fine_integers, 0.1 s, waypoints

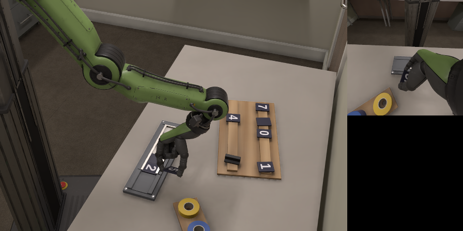R 410 -312 76, -10 -51 -86, -81 55 -23, 27, tips 14 17 125, 15 73 125, 6 45 65, -10 42 58. Base. Camera 411 -1099 946, 1 76 -65, 100 -2 -1
41030,-31157,7602,12154,-24625,6028,2665,1383,1728,12459,1497,7326,12537,634,4459,6523,-988,4228,5752,0,0,0

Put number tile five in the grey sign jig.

36571,-33946,6077,15658,-22874,3102,1102,1409,2367,12401,1542,6669,12439,634,4369,6516,-985,4083,5870,-3,0,-1
